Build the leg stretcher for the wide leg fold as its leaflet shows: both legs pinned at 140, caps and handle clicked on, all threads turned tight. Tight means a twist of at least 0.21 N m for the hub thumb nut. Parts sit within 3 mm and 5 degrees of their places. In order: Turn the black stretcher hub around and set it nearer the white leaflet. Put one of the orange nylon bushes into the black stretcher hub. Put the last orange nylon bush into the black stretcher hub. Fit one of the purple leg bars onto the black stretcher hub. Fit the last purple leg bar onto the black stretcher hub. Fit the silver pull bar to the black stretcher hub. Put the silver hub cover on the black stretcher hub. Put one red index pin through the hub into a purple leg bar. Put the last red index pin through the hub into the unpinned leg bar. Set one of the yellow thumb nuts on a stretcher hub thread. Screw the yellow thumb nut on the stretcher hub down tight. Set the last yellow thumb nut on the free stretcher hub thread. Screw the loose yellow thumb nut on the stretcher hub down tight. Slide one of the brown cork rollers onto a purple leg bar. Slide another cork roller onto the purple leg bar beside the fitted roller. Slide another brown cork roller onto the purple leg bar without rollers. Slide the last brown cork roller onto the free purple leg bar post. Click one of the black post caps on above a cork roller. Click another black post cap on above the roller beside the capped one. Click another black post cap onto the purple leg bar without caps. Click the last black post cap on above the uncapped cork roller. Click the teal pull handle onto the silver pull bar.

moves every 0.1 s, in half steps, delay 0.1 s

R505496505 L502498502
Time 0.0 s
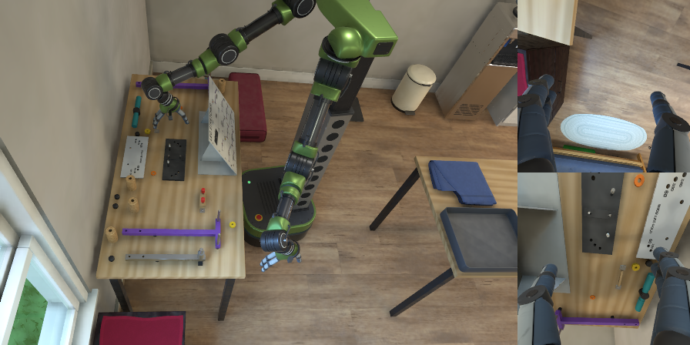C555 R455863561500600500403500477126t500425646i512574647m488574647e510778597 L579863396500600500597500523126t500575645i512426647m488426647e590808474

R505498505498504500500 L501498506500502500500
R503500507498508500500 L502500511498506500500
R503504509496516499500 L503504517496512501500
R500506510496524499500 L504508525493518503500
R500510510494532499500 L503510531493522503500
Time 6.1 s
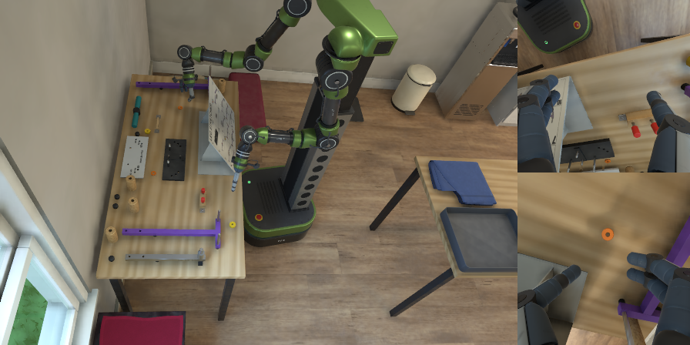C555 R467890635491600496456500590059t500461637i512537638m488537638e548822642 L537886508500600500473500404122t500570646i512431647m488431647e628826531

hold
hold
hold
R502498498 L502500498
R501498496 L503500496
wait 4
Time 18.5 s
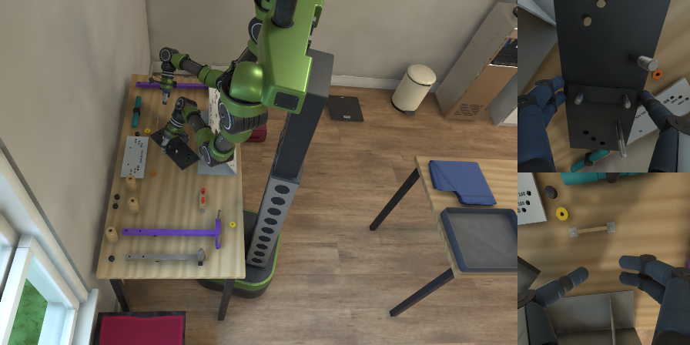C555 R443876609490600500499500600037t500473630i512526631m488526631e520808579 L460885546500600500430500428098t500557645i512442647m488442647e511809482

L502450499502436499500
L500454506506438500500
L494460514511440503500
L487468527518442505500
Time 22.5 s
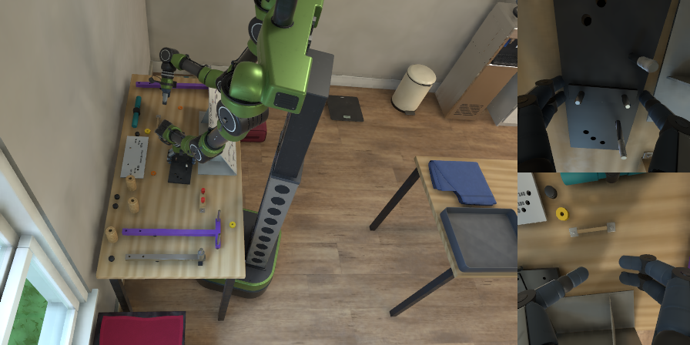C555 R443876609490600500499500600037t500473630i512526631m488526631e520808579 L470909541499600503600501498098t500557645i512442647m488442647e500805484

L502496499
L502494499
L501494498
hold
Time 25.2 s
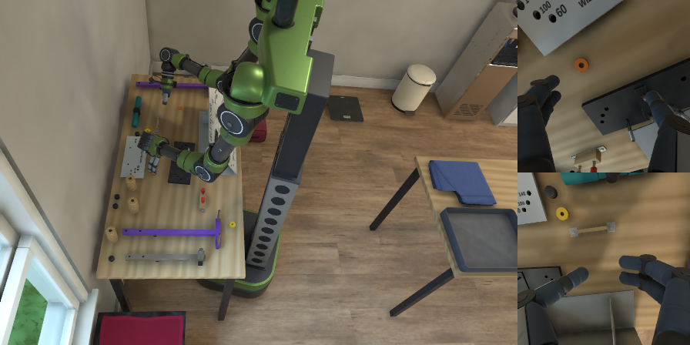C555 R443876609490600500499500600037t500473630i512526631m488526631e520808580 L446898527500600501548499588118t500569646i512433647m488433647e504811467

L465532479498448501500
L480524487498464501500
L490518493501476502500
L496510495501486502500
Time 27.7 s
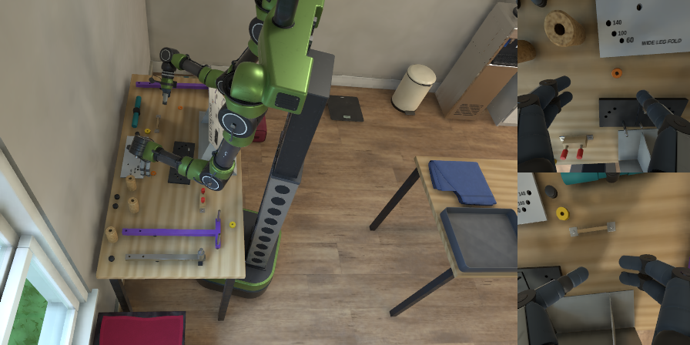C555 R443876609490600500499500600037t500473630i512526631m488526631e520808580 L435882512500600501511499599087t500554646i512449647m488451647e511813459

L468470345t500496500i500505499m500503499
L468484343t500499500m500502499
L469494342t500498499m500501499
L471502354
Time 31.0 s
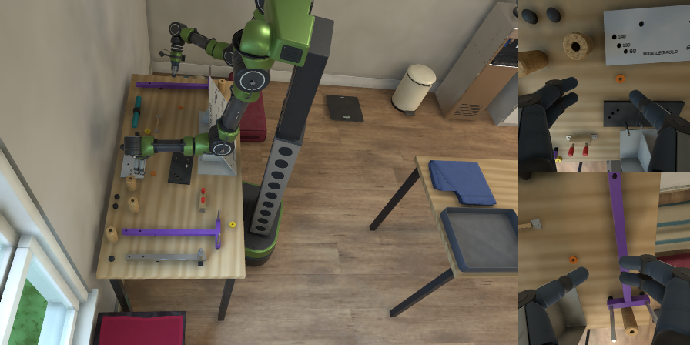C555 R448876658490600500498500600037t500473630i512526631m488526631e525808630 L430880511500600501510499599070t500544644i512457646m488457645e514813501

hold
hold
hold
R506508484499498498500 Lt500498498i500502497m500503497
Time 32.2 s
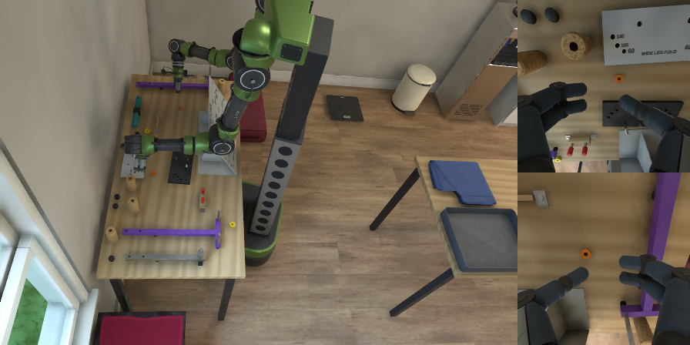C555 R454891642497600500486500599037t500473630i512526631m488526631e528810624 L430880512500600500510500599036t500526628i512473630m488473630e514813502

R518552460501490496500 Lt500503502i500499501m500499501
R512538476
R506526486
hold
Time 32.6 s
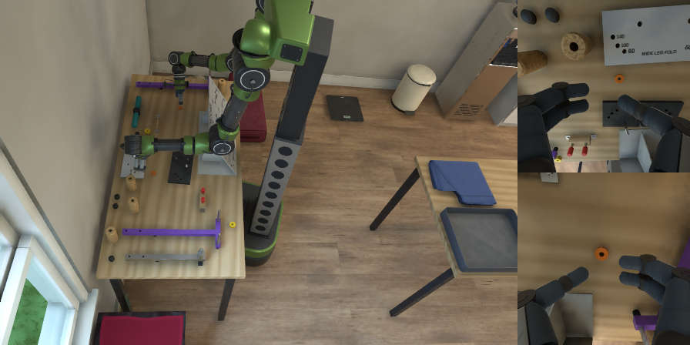C555 R458901634500600500480500598037t500473630i512526631m488526631e528810622 L430880512500600500510500599035t500527629i512474630m488474630e514813502

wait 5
L502498501
hold
hold
R502512501
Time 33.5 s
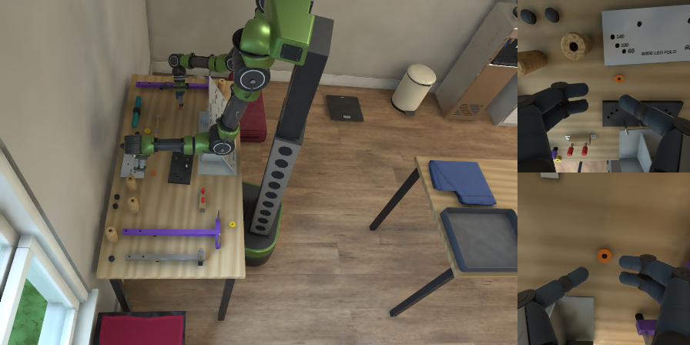C555 R458903634500600500480500598037t500473630i512526631m488526631e527810622 L430880512500600500510500599036t500527629i512474631m488474630e514813502

R502524501
R502538501
R502542501
R502540501
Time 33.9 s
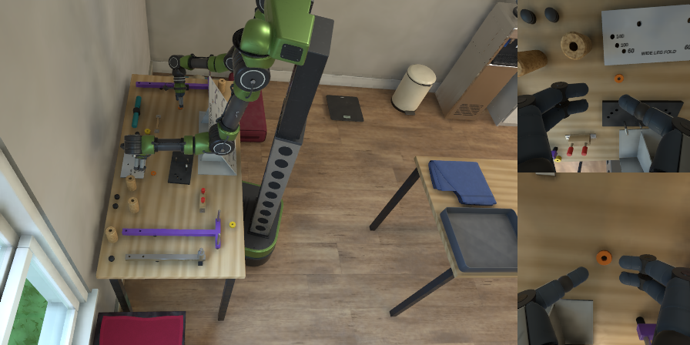C555 R458906634500600500480500598037t500473630i512526631m488526631e525809623 L430880512500600500510500599036t500527629i512474631m488474630e514813502

R502534499
R502526499
R502518499
hold
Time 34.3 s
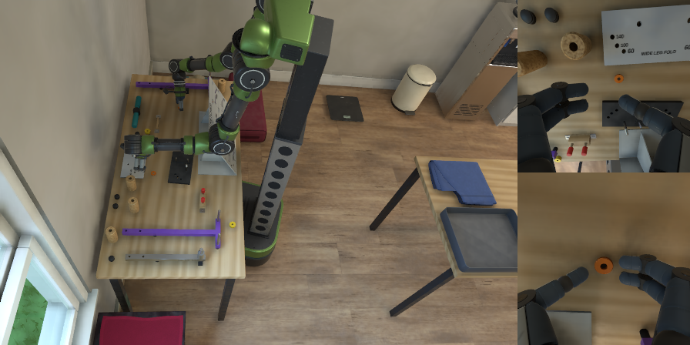C555 R458912634500600500480500598037t500473630i512526631m488526631e521808624 L430880512500600500510500599036t500527629i512474631m488474630e514813502

R502506499
hold
hold
hold
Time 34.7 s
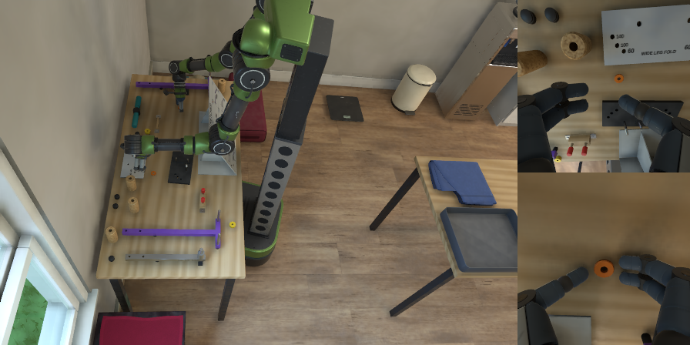C555 R458914634500600500480500598037t500473630i512526631m488526631e520807625 L430880512500600500510500599036t500527629i512474631m488474630e514813502

hold
Rt500505500i500495500m500495500
hold
Rt500505500i500495500m500495500
Rt500505500i500495500m500495500
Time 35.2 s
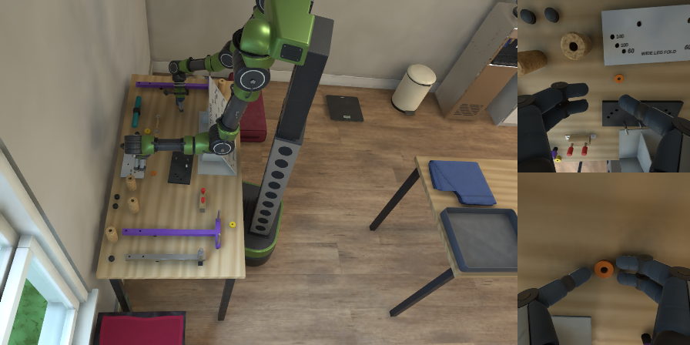C555 R458914634500600500480500598029t500477629i512523631m488523631e520807625 L430880512500600500510500599036t500527629i512474631m488474630e514813502

Rt500505500i500495500m500495500
Rt500505500i500495500m500495500
Rt500505500i500495500m500495500
Rt500505500i500495500m500495500
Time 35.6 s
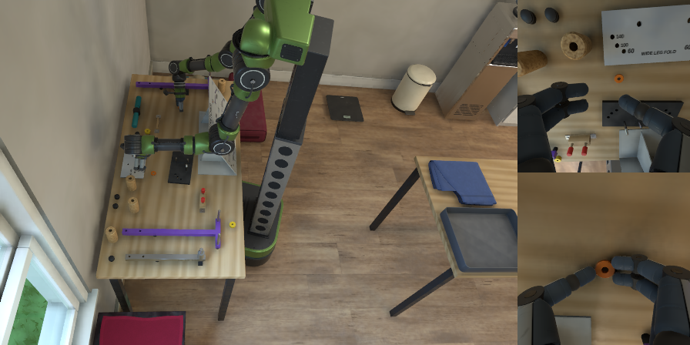C555 R458914634500600500480500598018t500482629i512517631m488517631e520807625 L430880512500600500510500599036t500527629i512474631m488474630e514813502

R502500499t500501500i500499500m500499500
Rt500502498i500498498m500498498
Rt500504497i500497498m500497498
Rm500496498
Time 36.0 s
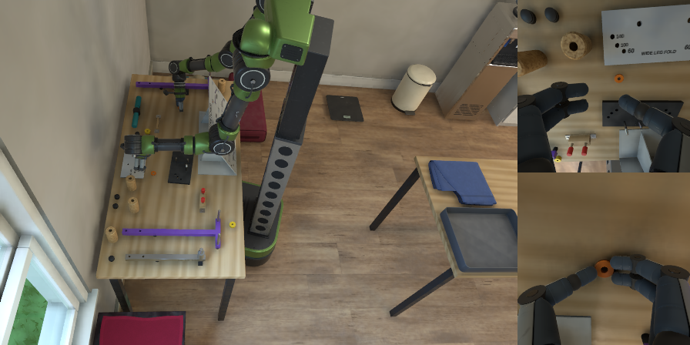C555 R458914634500600500480500598016t500483629i512516631m488516631e520807625 L430880512500600500510500599036t500527629i512474631m488474630e514813502

hold
Rm500497499
hold
Rt500503499i500497498m500496498
hold
R502502499
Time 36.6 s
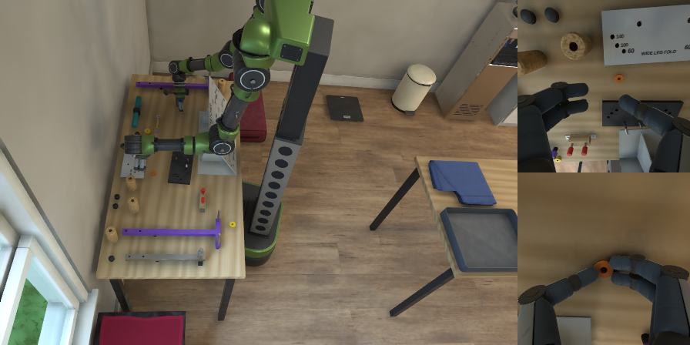C555 R458914634500600500480500598014t500485628i512516630m488516631e519807625 L430880512500600500510500599036t500527629i512474631m488474630e514813502

hold
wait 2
R503494497500498500500 L510512512
R502484493500496500500 L517526524
R499466482500490500500 L528550540
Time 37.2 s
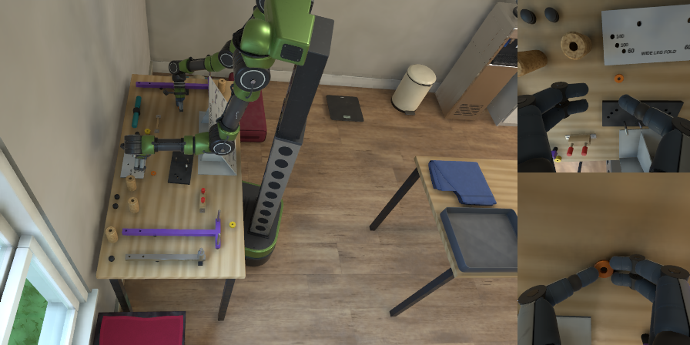C555 R458914634500600500480500598014t500485628i512516630m488516630e519807625 L430880512500600500510500599036t500527629i512474631m488474630e514813502

R495452466498482501500 L534568548
R488446435498464499500 L536584548
R481450404496448499500 L532590541
R472456371495430497500 L522582527
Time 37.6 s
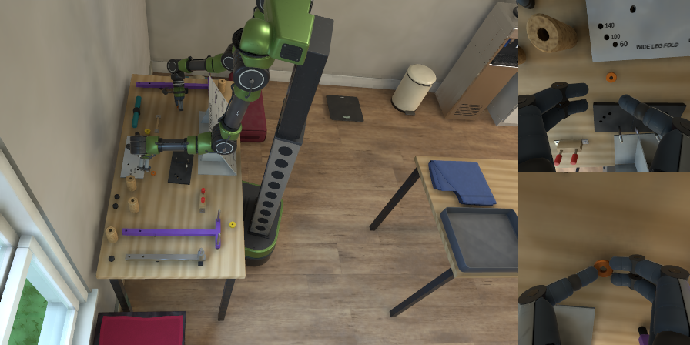C555 R457908629500600499471501596013t500485628i512515630m488515630e523809622 L435889519500600500510500599036t500527629i512474631m488474630e517814503

R470462349495420495500 L513568515
R478462334495418495500 L506548507
R495464327495422495500 L502530501
R519462324495432495500 L502516499
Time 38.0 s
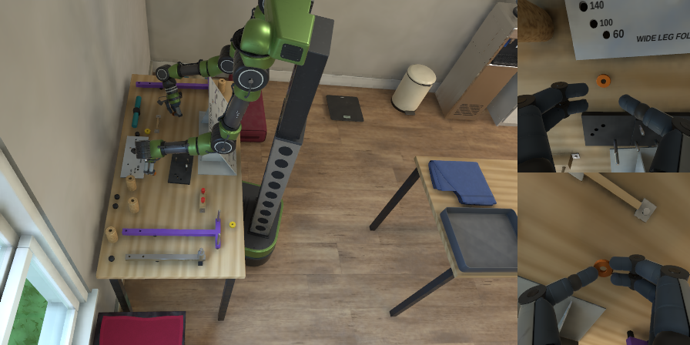C555 R452901608502600498436503577013t500485628i512515630m488515630e517807615 L437901523500600500510500599036t500527629i512474631m488474630e515813504

R547462327495442495500
R572462334495458497500 L504500501
R591466343497470497500
R598474362498482499500t500505498i500498500m500498500
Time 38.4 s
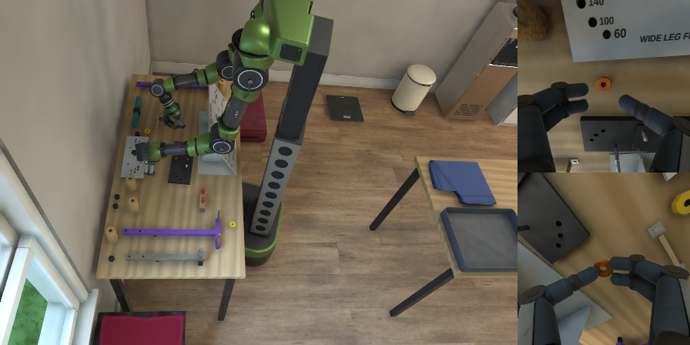C555 R457895580506600497414506551013t500485628i512515630m488515630e517807605 L437904522500600500510500599036t500527629i512474631m488474630e515813504

R593484382498488499500
R576498410498492499500
R556512434
R537516456i500496499m500496498
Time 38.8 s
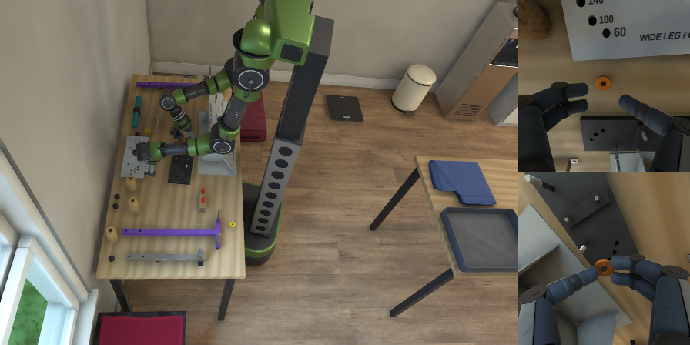C555 R472892560506600497410507542013t500486628i512516631m488516631e528810600 L437903523500600500510500599036t500527629i512474631m488474630e515813504

R523516473
R515508485
hold
hold
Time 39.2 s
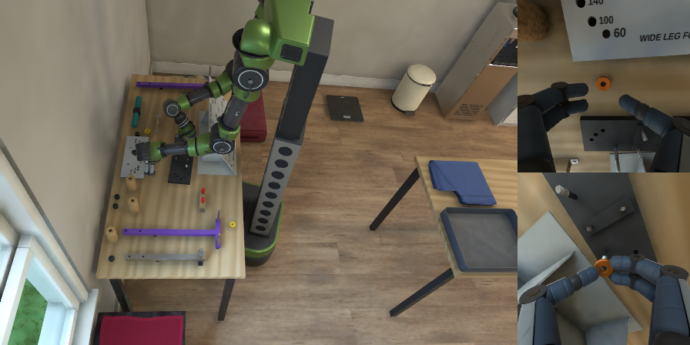C555 R476895554507600497409508542013t500486628i512516631m488516631e529810599 L437904523500600500510500599036t500527629i512474631m488474630e515813504

R502500501500498500500
hold
hold
hold
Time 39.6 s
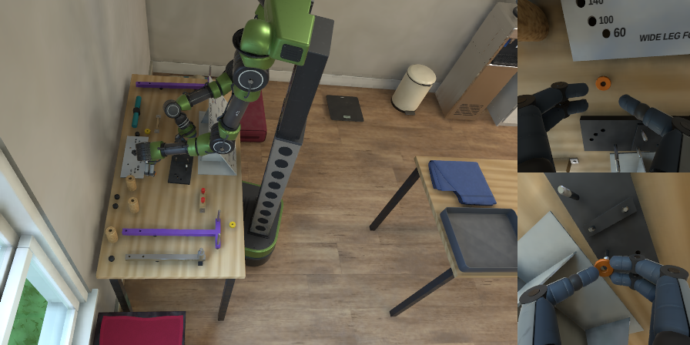C555 R477895553507600497409508541013t500486628i512516631m488516631e529810599 L437904523500600500510500599036t500527629i512474631m488474630e515813504

R501498502499500504500
R502498506500500508500
R502502506500500508500
R503504503
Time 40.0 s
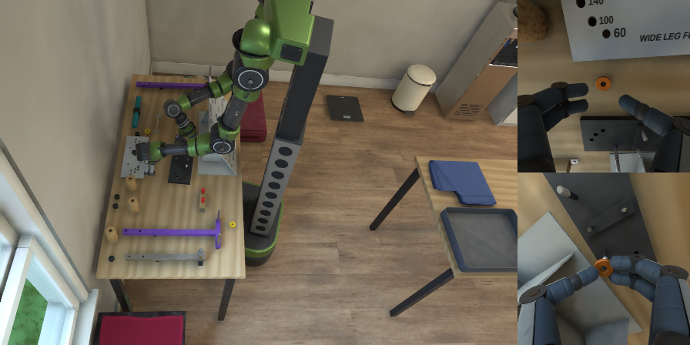C555 R476895554505600497409506541013t500486628i512516631m488516631e530811599 L437904523500600500510500599036t500527629i512474631m488474630e515813504

R502510501
R502512501
R501514502
R502516501
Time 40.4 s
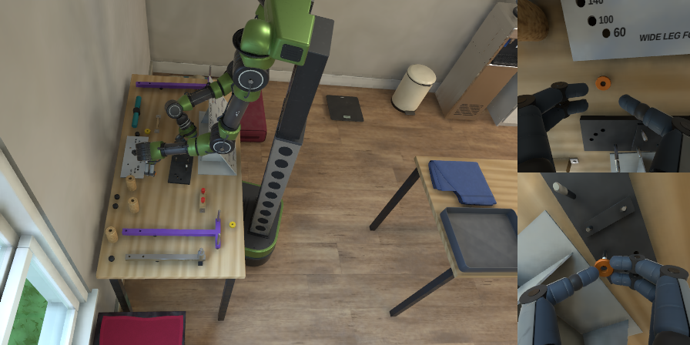C555 R477897554503600497409504541013t500486628i512516631m488516631e531811599 L437904523500600500510500599036t500527629i512474631m488474630e515813504

R502522501
R502530501
R502540501
R502546499
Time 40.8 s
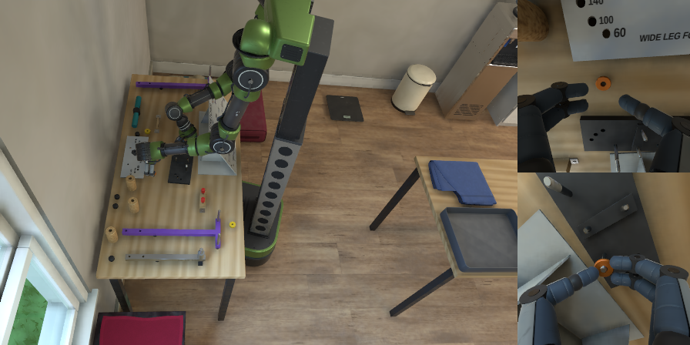C555 R477901554504600497409504541013t500486628i512516631m488516631e529810599 L437904523500600500510500599036t500527629i512474631m488474630e515813504

R502546499
R502542499
R502532501
R502522501
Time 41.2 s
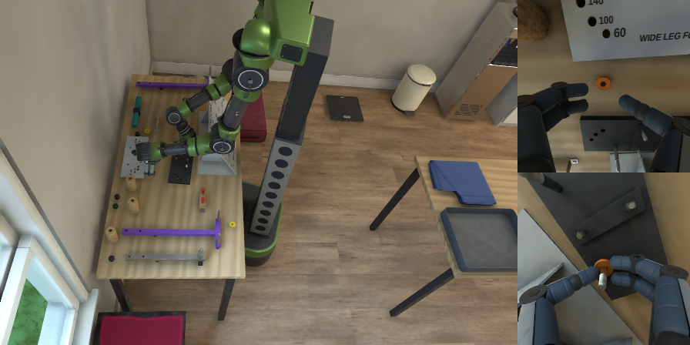C555 R476908554504600497409504541013t500485629i512516631m488516631e525809597 L437904523500600500510500599036t500527629i512474631m488474630e515813504

R502512501
hold
hold
hold
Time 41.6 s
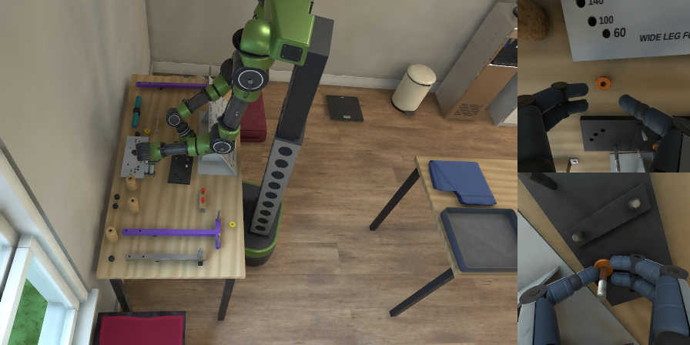C555 R477910554503600497409504541013t500485629i512516631m488516631e523808596 L437904523500600500510500599036t500527629i512474631m488474630e515813504

hold
hold
R501500502
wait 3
Rt500503498i500497498m500498499 L502498499498502501500
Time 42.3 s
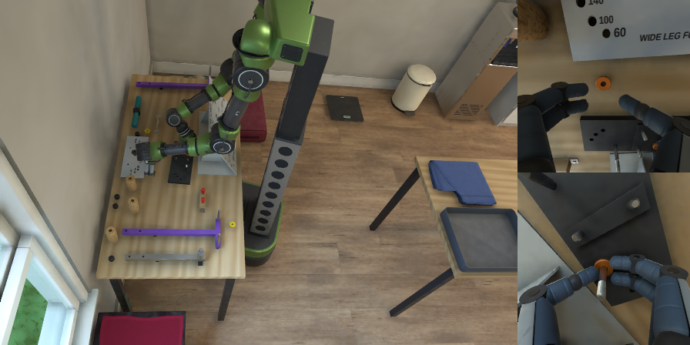C555 R476910554503600497409504541013t500485629i512516631m488516631e523808596 L437904523500600500510500599036t500527629i512474631m488474630e515813504

R503498503t500501499i500499499m500499499
R502496501t500499500i500501500m500501500
R502494501t500498500i500503500m500503500
R502488501t500496500i500504500m500504500
R502478501t500494500i500505500m500505500
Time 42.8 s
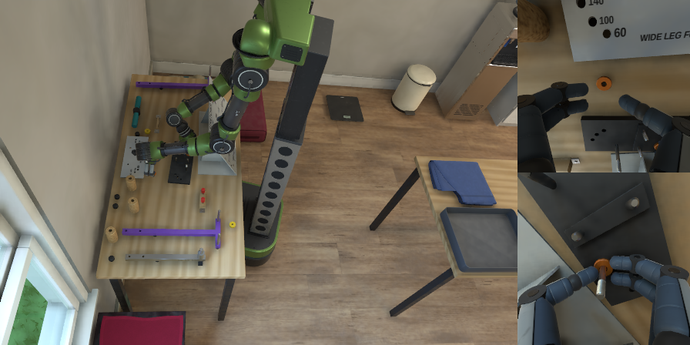C555 R476910554503600497409504541015t500484629i512516631m488516631e523808596 L437903522500600500511500599036t500527629i512474631m488474630e515813504

R502458501t500495501
R501436504m500502500
R497414518500504500500
R486400537501510502500
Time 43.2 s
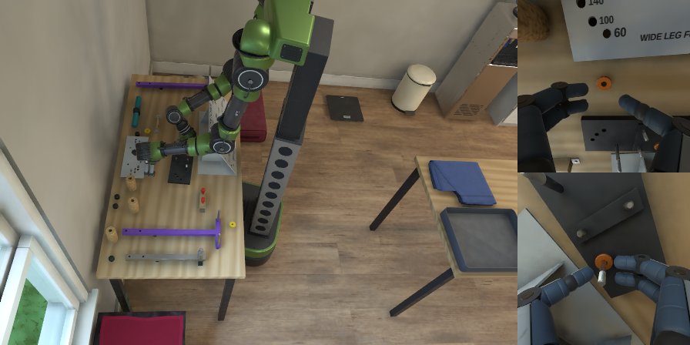C555 R476905554503600497409504541025t500479629i512521631m488521631e527810598 L437904522500600500511500599036t500527629i512474631m488474630e515813504

R466414578501522502500
R448440619503532503500
R432468650503540503500
R428484664503542503500 L501500502
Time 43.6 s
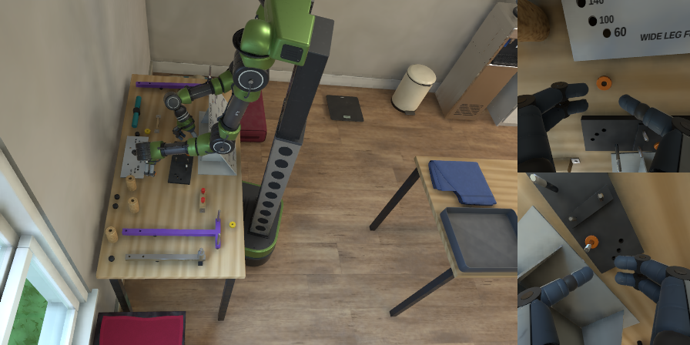C555 R472891564502600497413503549026t500478630i512521631m488521631e533812603 L437903522500600500511500599036t500527629i512474631m488474630e515813504

R430492670505544503500
R434496672505546505500
R446498675505546505500
R459498678505546505500
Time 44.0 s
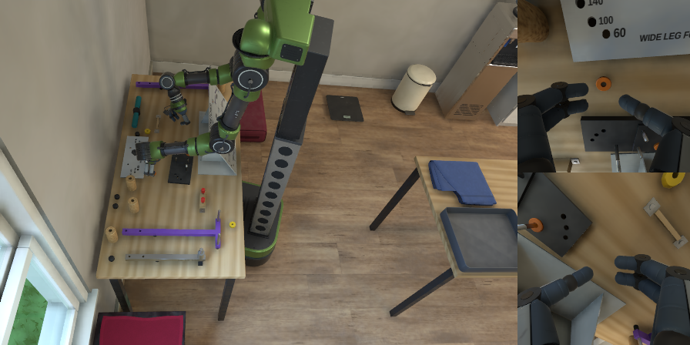C555 R460889589500600498427501568026t500478630i512521631m488521631e531812609 L437904523500600500511500599036t500527629i512474631m488474630e515813504

R475498682507548504500
R488498684507548502500
R503500686507548502500
R515500685507546502500
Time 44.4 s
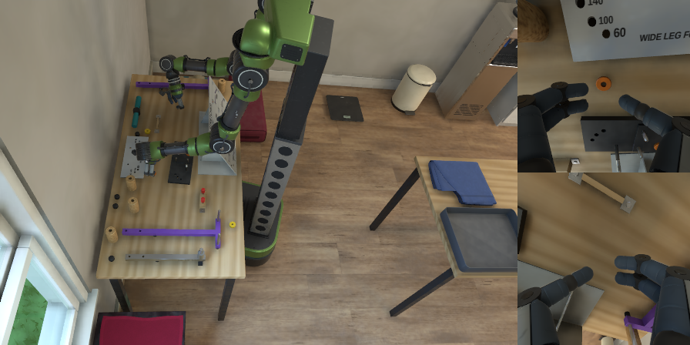C555 R454889617498600501447498585026t500478630i512521631m488521631e528811616 L437904523500600500511500599036t500527629i512474631m488474630e515813504

R526502682507546502500
R534504678507544502500 L502498499
R536508664506540500500
R535512644506536500500
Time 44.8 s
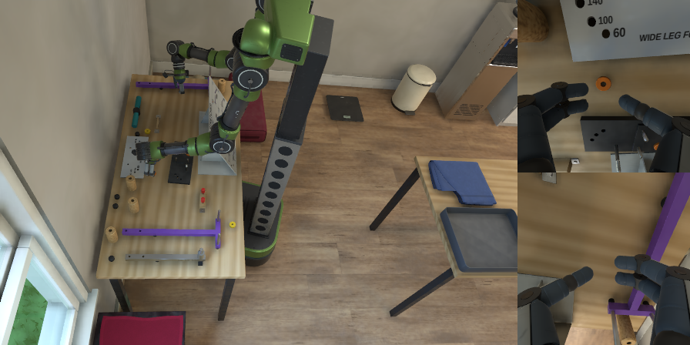C555 R457889646498600504469496595026t500478630i512521631m488521631e528810624 L437904523500600500511500599036t500527629i512474631m488474630e515813504

R527520611506528500500
R519524582504520501500
R513524553504514499500
R507516533
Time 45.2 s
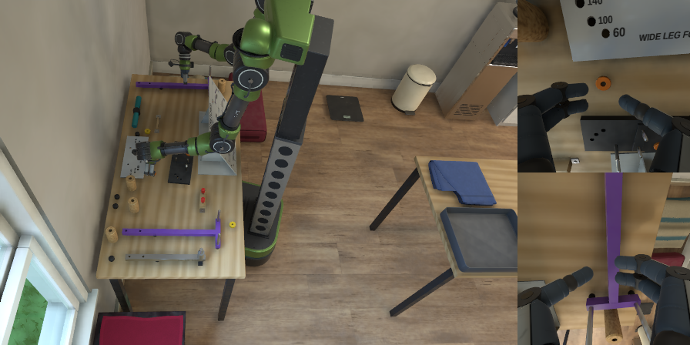C555 R461892667498600506486493599026t500478630i512521631m488521631e526808632 L437904523500600500511500599036t500527629i512474631m488474630e515813504

R507510517502504499500
R504502507
R502500501
hold
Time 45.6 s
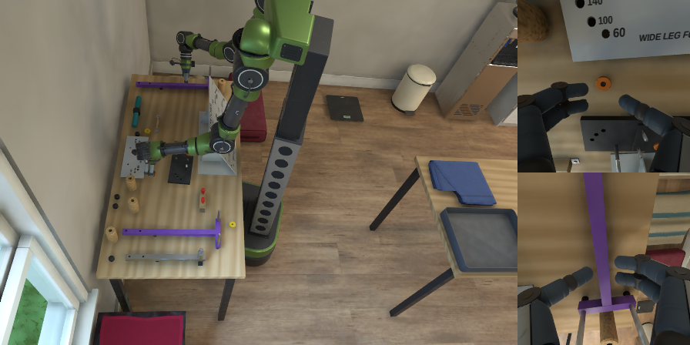C555 R462895671499600507490493599026t500478630i512521631m488521631e525807634 L437904523500600500511500599036t500527629i512474631m488474630e515813504

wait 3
R501498498
hold
hold
R501498498 L501510498
L501522498
L501536498
